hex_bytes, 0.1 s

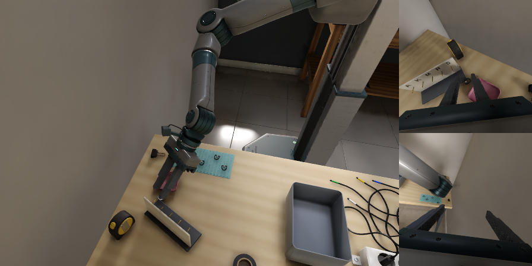R 38 297 1048, -59 43 -68, -81 -30 51, 128. L -130 693 412, -49 75 -44, -51 15 84, 36. Camera 739, -1 72 69, 100 1 0

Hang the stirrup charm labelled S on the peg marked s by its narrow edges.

8008008008008008000007F080480384882F71EB8D
